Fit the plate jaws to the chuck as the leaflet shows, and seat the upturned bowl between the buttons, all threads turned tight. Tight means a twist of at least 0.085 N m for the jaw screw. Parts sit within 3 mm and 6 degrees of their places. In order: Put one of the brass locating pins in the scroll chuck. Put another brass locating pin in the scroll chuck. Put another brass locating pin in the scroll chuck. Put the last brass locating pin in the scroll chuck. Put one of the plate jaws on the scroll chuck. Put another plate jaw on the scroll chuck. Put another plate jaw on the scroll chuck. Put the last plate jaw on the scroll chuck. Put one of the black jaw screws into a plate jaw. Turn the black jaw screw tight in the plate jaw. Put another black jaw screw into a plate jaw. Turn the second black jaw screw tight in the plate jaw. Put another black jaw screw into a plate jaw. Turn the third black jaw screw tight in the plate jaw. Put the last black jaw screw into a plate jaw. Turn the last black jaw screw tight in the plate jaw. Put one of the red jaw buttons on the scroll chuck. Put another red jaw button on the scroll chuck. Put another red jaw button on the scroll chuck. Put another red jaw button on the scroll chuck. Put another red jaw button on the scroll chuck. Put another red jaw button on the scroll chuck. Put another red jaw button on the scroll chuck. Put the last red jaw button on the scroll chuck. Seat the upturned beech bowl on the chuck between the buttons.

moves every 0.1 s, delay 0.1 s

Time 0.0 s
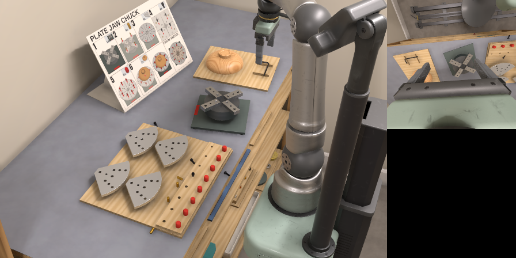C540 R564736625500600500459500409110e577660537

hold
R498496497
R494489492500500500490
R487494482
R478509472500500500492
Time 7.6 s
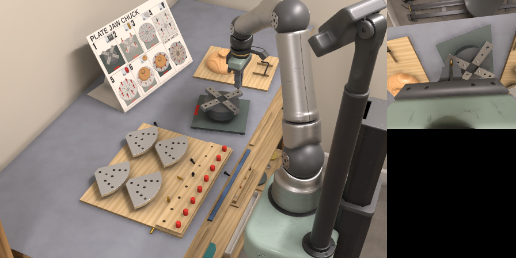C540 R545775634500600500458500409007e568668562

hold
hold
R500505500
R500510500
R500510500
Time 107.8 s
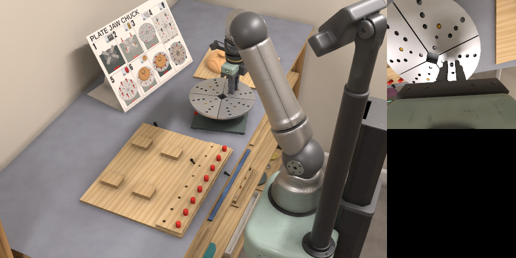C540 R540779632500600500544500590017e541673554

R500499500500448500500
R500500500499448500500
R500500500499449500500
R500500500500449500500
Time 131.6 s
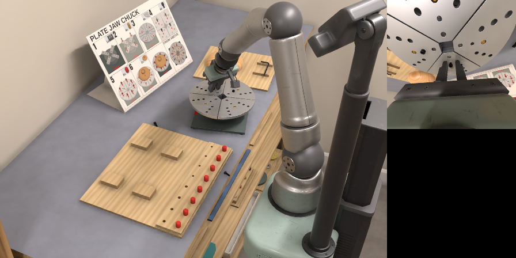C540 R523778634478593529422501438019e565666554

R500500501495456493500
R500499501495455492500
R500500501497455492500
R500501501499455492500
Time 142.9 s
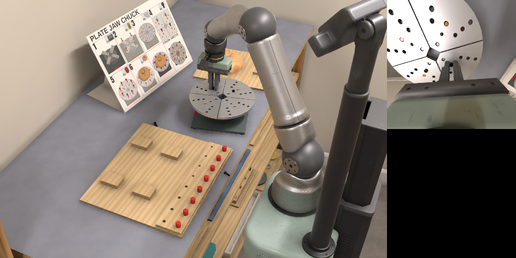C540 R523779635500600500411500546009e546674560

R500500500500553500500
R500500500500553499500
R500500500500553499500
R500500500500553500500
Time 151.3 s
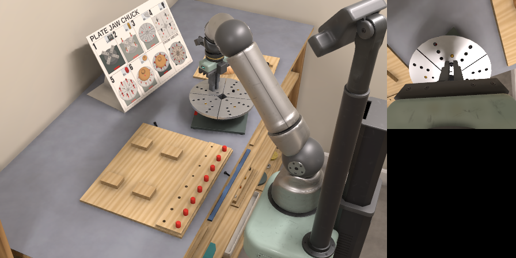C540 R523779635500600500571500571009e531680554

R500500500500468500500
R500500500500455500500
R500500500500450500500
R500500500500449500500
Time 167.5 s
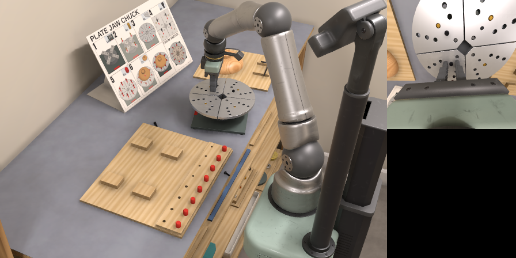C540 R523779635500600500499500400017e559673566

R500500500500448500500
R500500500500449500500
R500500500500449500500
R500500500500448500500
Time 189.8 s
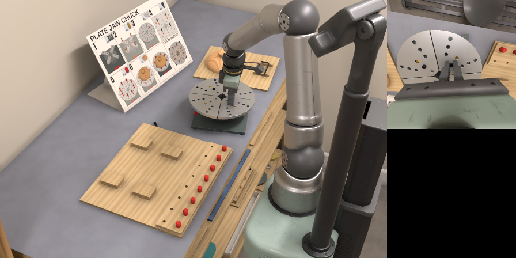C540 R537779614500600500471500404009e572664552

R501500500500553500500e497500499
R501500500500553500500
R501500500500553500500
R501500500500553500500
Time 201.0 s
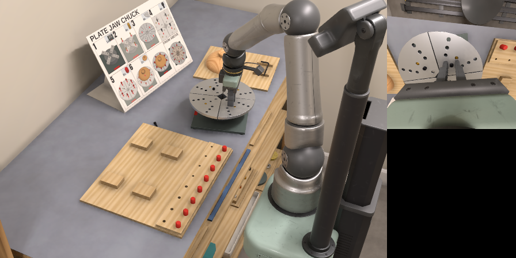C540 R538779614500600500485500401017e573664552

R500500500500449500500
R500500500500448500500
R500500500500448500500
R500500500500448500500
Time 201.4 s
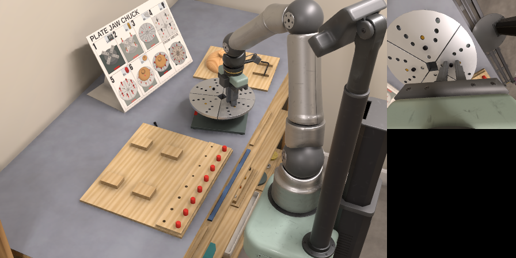C540 R538779614500600500560500420017e575664554

R500500500500448500500e510501505
R500500500500449500500
R501500501500452500500
R500500500500470500500
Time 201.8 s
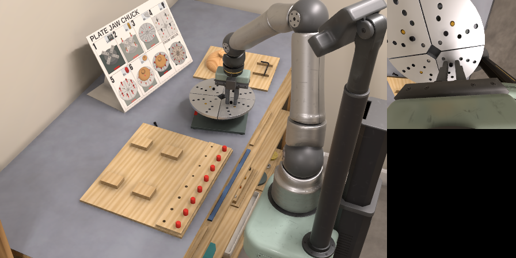C540 R538779614500600500599500487017e579665556

hold
R499500500500499500500
R499500500500500500483
R500500500
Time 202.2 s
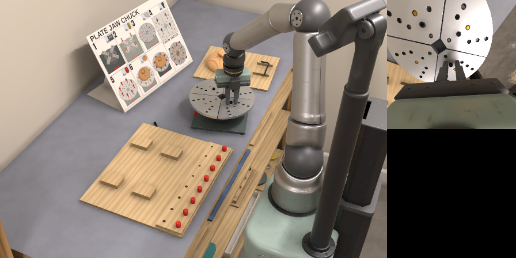C540 R538779614500600500599500514017e580665556

hold
hold
R501500500500504500500
R501500500500523500500
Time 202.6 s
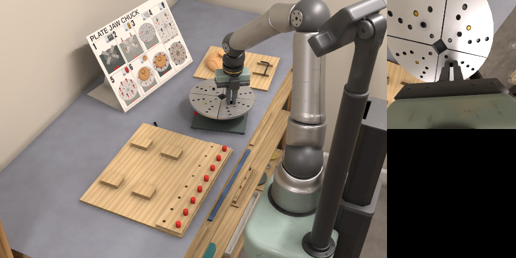C540 R537779614500600500599500513009e580665556

R501500500500543500500
R501500500500552500500
R501500500500553500500
R501500500500552500500
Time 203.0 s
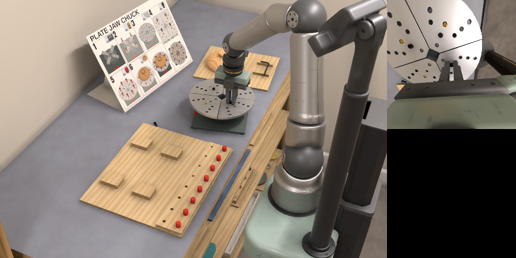C540 R537779614500600500587500452009e577665555

R501500500500553500500
R501500500500553500500
R501500500500553500500
R501500500500553500500
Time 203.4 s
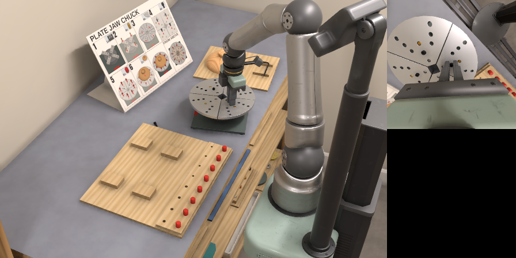C540 R537779614500600500526500403009e574664553

R501500500500553500500
R501500500500553500500
R501500500500553500500
R501500500500553500500
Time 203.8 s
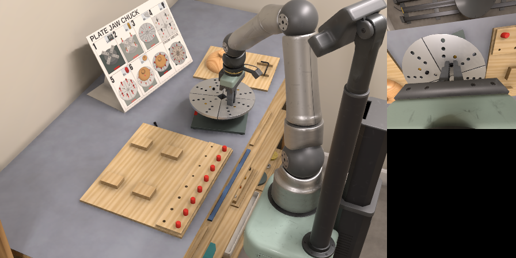C540 R537779614500600500439500421009e570664551

R501500500499553500500e497500500
R501500500499553500500
R501500500500553500500
R501500500500553499500
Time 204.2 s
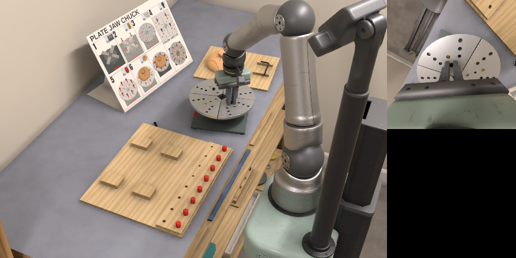C540 R537779614500600500402500480009e569664551

R501500500500553500500
R501500500500553500500
R501500500500553500500
R501500500500553500500
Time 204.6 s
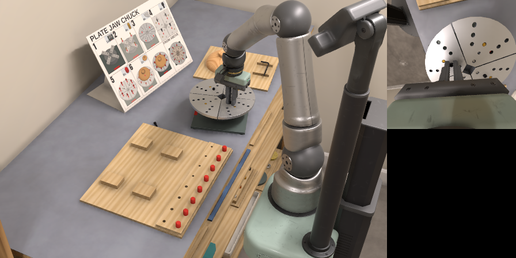C540 R537779614500600500424500565009e566664549

R501500500500553500500
R501500500500553499500
R501500500500552499500
R502500500500552500500e498500499
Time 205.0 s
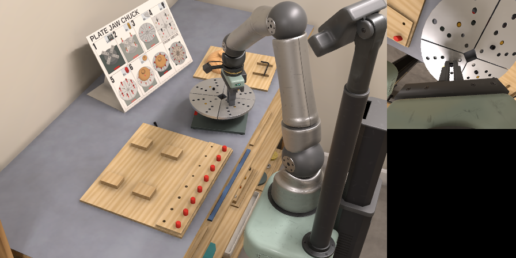C540 R537779614500600500485500599009e564664548

R502500500500553500500
R502500500500553500500
R501500500500549500500
R501500500500531500500
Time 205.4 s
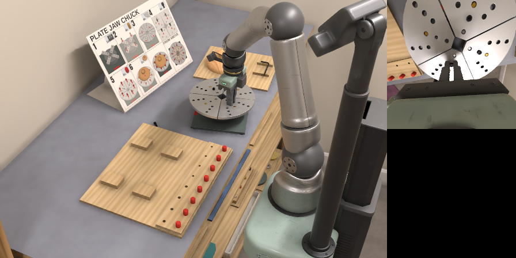C540 R537779614499600500560500580009e562664547

hold
hold
hold
R501500500499493499510
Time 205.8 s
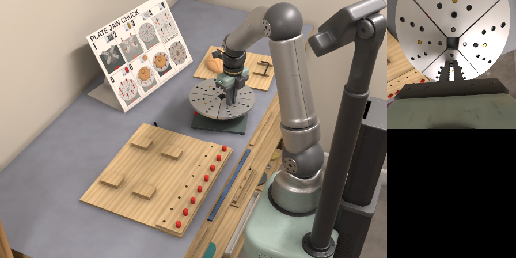C540 R537779614499600501574500568009e561664547

R501500500499484499508
R500500500500468500500
R500500499500454500500
R501500500500449500500
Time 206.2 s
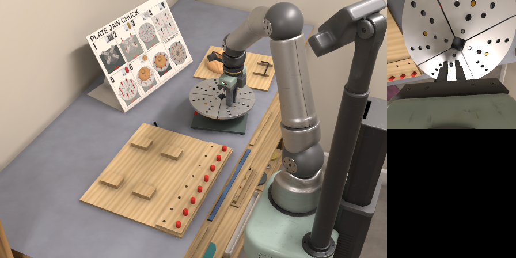C540 R538779614500600500545500589017e561664548

R500500500500449500500
R500500500500448500500
R500500500500448500500
R500500500500449500500
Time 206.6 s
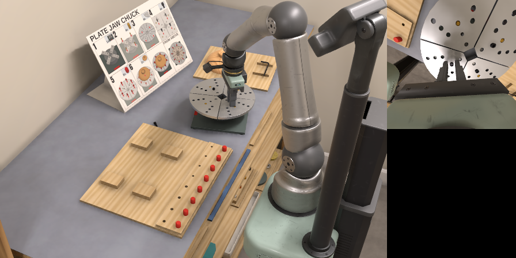C540 R538779614500600500468500595017e564664548

R500499500499448500500
R500499500499448500500
R500500500500449500500
R500500500500448500500e509500503
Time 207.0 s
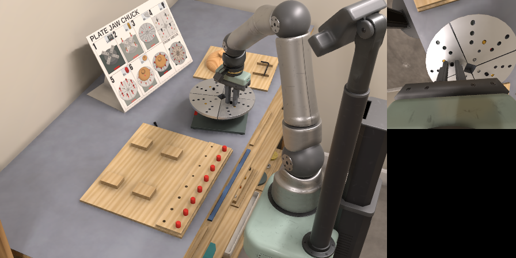C540 R538779614500600500410500544017e566664549

R500500500500448500500
R500500501500449500500
R499500500500448500500
R500500500500448500500
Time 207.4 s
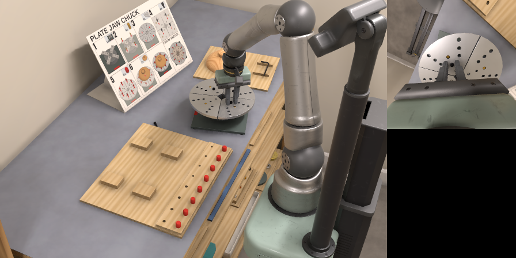C540 R538779614500600500409500458017e570664551

R501500500500449500500
R500500500500448500500
R500500500500448500500
R500500500500448500500
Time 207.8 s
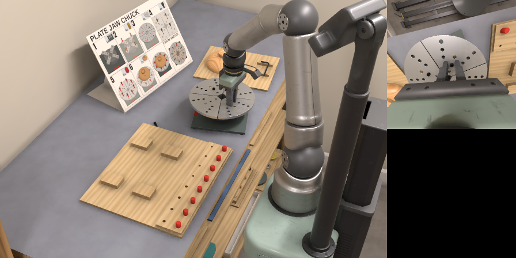C540 R538779614500600500457500410017e571664551

R500500500500448500500
R500500500500449500500
R500500500500449499500
R500500500500448499500e509501505
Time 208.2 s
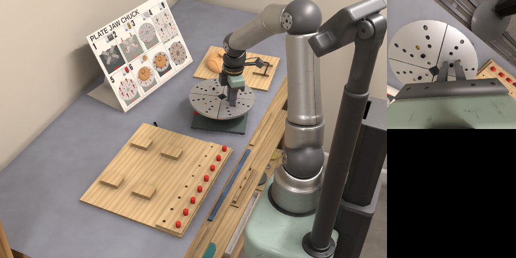C540 R538779614500600500534500406017e574664553

R500500500500448500500
R500500500500449500500
R499500500500448500500
R500500500500448500500
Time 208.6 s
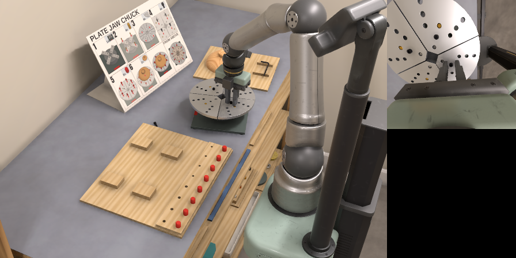C540 R537779614500600500591500458017e577664555

R501500500500452500500
R500500500499471500500
R500500500499490500500
hold
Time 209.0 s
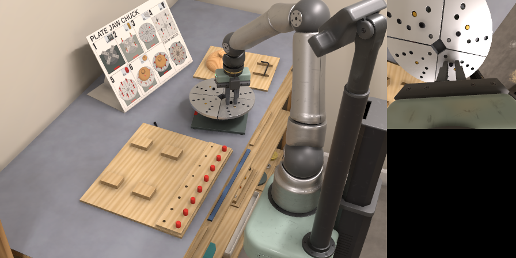C540 R538779614500600500599500513017e580665556

R500500500500500500484
R500500500
hold
hold
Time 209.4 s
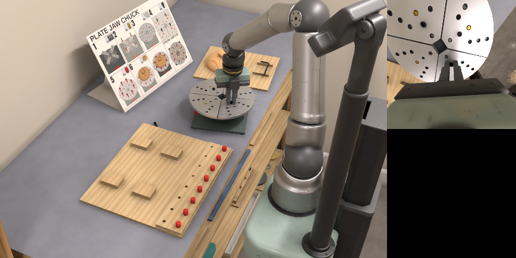C540 R537779614500600500599500514009e580665556

R501500500500504500500
R501500500500523500500
R501500500500543500500
R501500500500552500500
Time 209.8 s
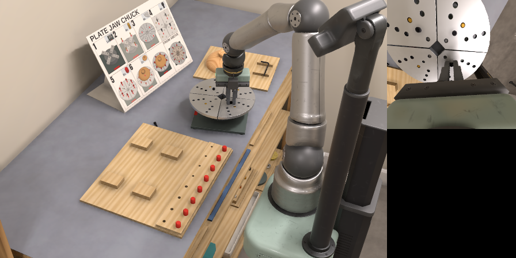C540 R537779614500600500600500490009e579665556

R501500500500553500500
R501500500500553499500
R501500500500554499500
R501500500500553500500
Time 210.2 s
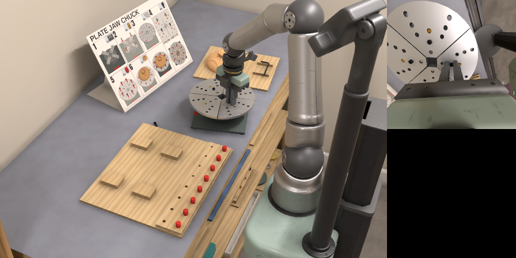C540 R537779614500600500562500421009e575664554

R501500500500553500500
R501500500500553499500
R501500500500553499500
R501500500500553500500
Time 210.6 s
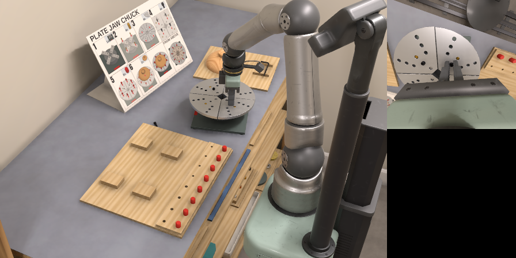C540 R537779614500600500485500401009e572664552

R501500500500553500500e498500498
R501500500500553500500
R501500500500552500500
R501500500500553500500
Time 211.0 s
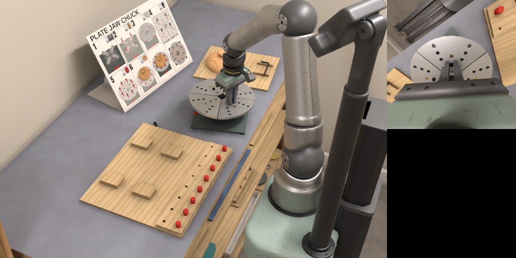C540 R537779614500600500418500443009e571664551

R501500500500553500500
R501500500500553500500
R501500500500553500500
R501500500500553500500
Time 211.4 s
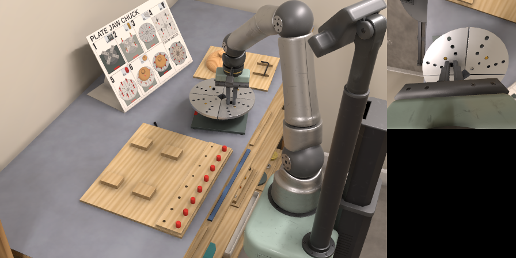C540 R537779614500600500402500520009e568664550

R501500500500553500500
R501500500500553500500
R501500500500553500500
R501500500500553500500
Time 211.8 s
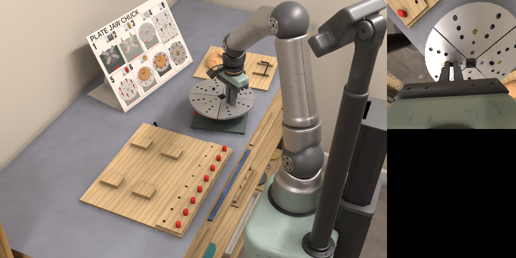C540 R537779614500600500447500585009e565664549

R501500500500553500500
R501500500500553500500
R501500500500553500500e497500499
R501500500500553500500
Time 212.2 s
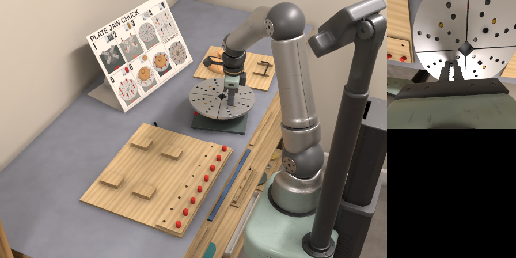C540 R537779614500600500525500597009e563664548

R501500500500549500500
R501500500500530500500
R501500500500510500500
hold
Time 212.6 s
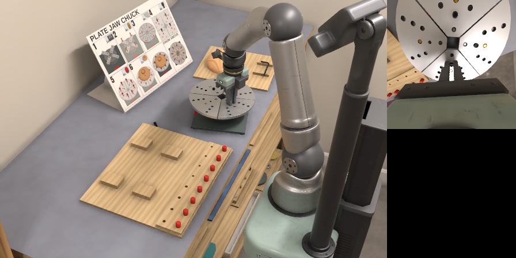C540 R537779614499600500573500568009e561664547

hold
R501500500500493499510
R501500500500484499508
R500500500500468500500
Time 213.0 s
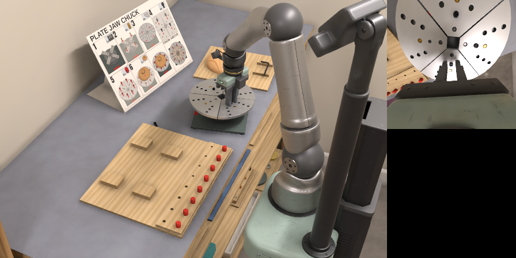C540 R538779614500600500569500573019e561664547

R500500500500454500500
R500500500500449500500
R500500500499449500500
R500500500499449500500
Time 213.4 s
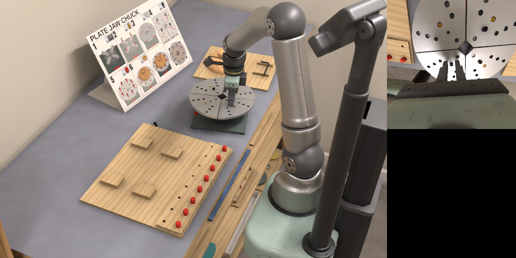C540 R538779614500600500498500600017e563664548

R500500500500448500500
R500500500500448500500
R500500500500448500500
R500500500500448500500
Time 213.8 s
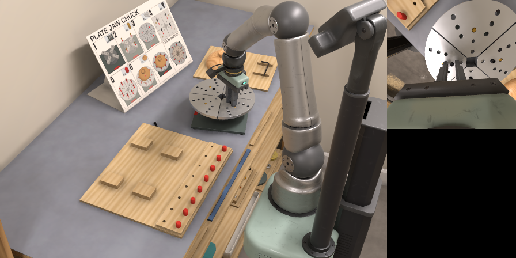C540 R538779614500600500435500576017e565664549

R500499500500448500500e508500504
R500499500500448500500
R500500500500448500500
R499500500500449500500
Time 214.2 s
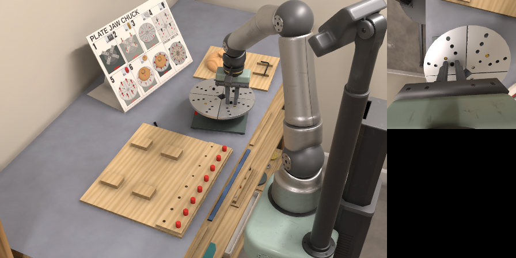C540 R538779614500600500400500496017e568664550

R500500500500449500500
R501500500500448500500
R500500500500448500500
R500500500500448500500
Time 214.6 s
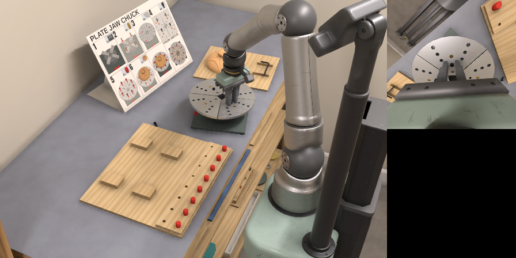C540 R538779614500600500426500433017e570664551

R500500500500448499500
R500500500500448499500
R500500500500449500500
R500500500499449500500e509501505
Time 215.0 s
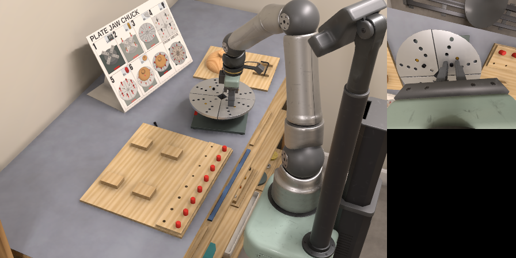C540 R538779614500600500496500400017e572664552

R500500500500448500500
R500500501500448500500
R500500500500448500500
R500500500500448500500
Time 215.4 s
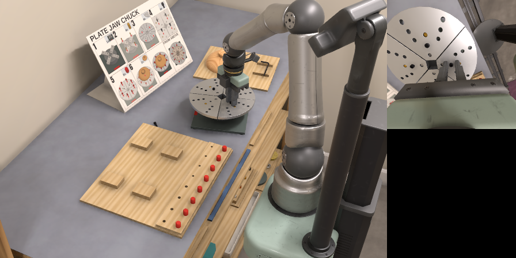C540 R538779614500600500568500427017e575664554

R500500499500448500500
R500500499500449500500
R500500500500452500500
R500500500500470500500
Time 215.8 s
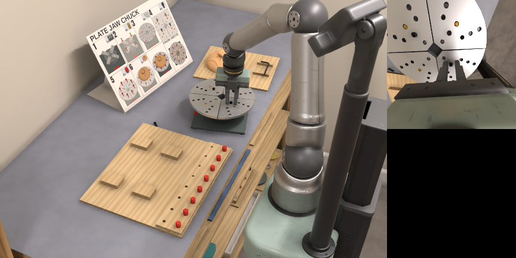C540 R538779614500600500600500496017e578665555

hold
hold
R500500500500500500483
hold
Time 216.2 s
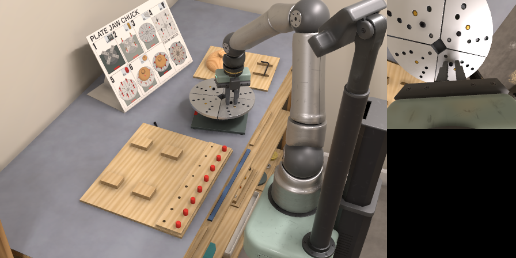C540 R538779614500600500599500513016e579665556

hold
hold
R501500500500504500500
R501500500500523500500
R501500500500543500500
